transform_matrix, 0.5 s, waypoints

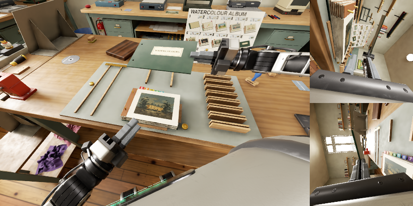R 417 -286 227, 62 78 -9, 10 -19 -98, 3. L 282 -21 115, 55 -83 5, 2 7 100, 30. Base. Head -20 52. Camera 110 -26 436, 58 -21 -79, -34 -94 0
right matrix: 0.776 0.096 0.624 0.417 -0.601 -0.192 0.776 -0.286 0.194 -0.977 -0.092 0.227; gripper: 0.003
left matrix: 0.836 0.016 0.549 0.282 0.547 0.067 -0.834 -0.021 -0.050 0.998 0.048 0.115; gripper: 0.030
base: 0.000 0.000 0.000
head: -0.350 0.907

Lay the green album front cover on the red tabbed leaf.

right matrix: 0.711 0.214 0.670 0.359 -0.643 -0.187 0.742 -0.271 0.284 -0.959 0.005 0.251; gripper: 0.000
left matrix: 0.900 -0.176 0.400 0.348 0.428 0.172 -0.887 -0.060 0.087 0.969 0.230 0.194
